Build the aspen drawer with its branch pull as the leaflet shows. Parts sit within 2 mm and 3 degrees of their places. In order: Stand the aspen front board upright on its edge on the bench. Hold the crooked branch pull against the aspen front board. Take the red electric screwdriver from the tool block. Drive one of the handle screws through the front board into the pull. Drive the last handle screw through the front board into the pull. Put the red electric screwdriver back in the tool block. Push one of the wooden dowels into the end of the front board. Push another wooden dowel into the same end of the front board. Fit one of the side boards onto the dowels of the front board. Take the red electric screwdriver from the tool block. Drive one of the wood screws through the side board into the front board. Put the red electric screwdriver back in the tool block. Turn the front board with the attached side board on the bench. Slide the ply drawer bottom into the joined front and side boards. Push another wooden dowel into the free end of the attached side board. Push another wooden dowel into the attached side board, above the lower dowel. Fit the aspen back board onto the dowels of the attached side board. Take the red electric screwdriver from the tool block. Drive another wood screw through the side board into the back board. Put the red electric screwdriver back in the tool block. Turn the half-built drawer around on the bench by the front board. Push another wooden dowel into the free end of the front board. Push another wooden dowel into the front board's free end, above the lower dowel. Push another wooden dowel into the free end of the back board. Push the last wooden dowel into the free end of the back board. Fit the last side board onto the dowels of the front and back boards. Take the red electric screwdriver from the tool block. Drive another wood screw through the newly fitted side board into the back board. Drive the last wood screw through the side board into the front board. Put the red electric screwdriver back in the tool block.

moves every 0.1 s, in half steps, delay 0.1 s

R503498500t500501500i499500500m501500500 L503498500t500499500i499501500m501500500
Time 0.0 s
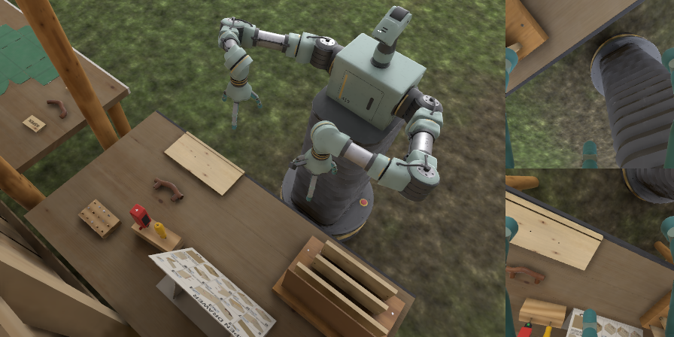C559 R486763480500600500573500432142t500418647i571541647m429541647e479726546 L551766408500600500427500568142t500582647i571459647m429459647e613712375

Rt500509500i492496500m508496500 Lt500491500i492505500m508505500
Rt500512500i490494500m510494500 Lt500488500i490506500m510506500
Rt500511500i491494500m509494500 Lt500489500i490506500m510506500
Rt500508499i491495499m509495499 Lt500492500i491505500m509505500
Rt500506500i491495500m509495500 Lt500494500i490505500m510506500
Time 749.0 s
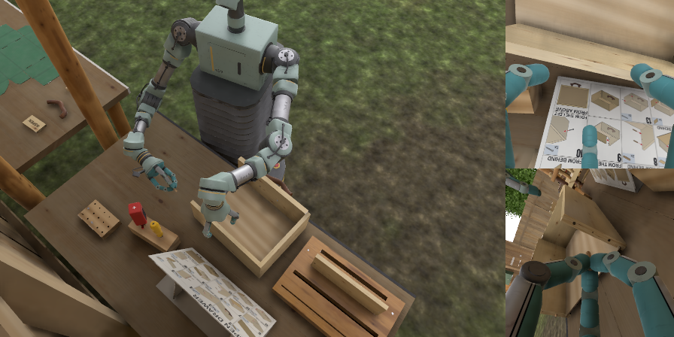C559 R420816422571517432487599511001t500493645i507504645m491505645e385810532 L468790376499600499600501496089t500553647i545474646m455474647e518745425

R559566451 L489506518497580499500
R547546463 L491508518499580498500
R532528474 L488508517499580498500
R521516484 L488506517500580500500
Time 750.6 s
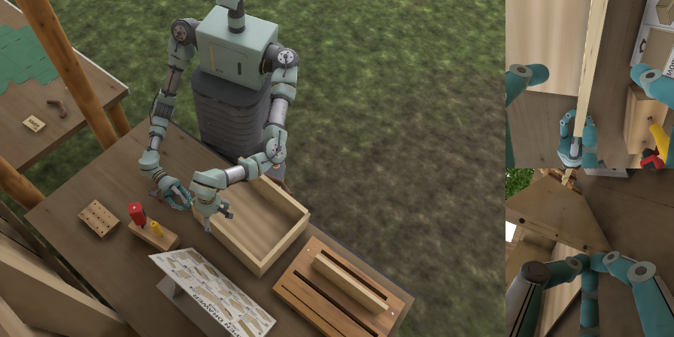C559 R433831411571517432487599511001t500493645i507504646m491505646e399813521 L461796384500600500487500401089t500553647i545474646m455474647e514756427

L490508516500578500500
L492506515500574500500e487512506
L492504515500562500500e492502502
L494502511500548500500e497494499
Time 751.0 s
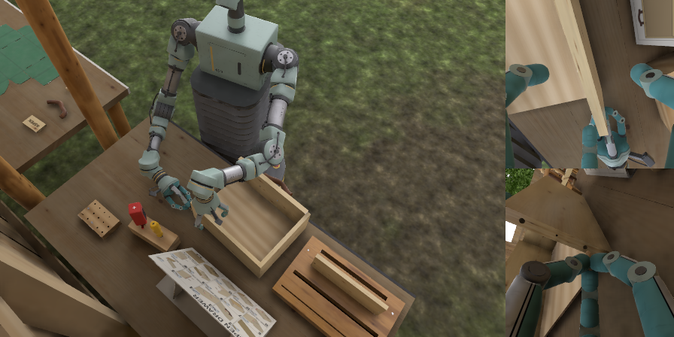C559 R433831411571517432487599511001t500493645i507504646m491505646e399813521 L459797386500600500449500414089t500553647i545474646m455474647e512759428

L497500508500530500500
hold
L500496504
hold
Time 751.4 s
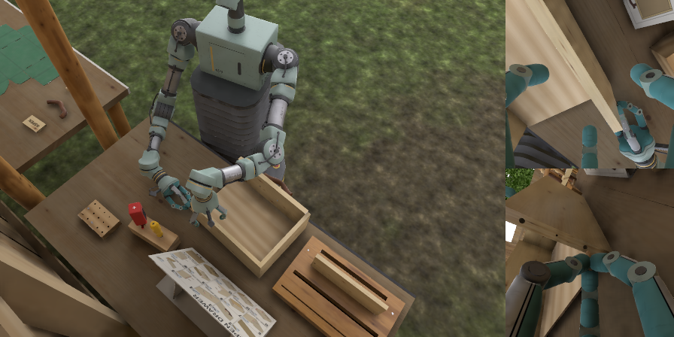C559 R433831411571517432487599511001t500493645i507504646m491505646e399813521 L458798387500600500432500427089t500553647i545474646m455474647e512758428

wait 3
Rt499506497m511495494
R499496503
hold
hold
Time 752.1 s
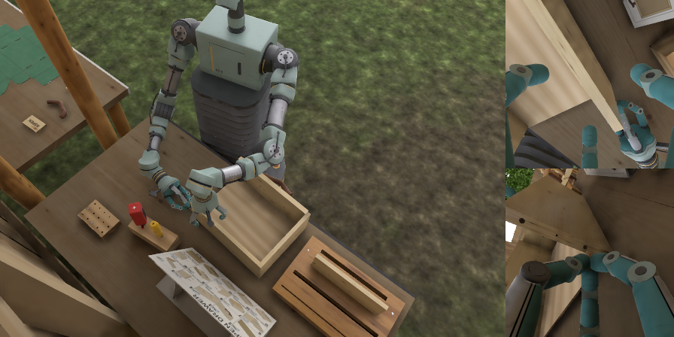C559 R433831411571517432487599511001t500493645i507504646m492505646e399813521 L458798387500600500431500427089t500553647i545474646m455474647e512758428

L505510506t500491500i492505500m507504500
L507528510t500488500i489506500m510506500
L510560511t500488500i490506500m510506500
L510588511t500488500i490506500m510506500
L509610509t500488500i490506500m511506500
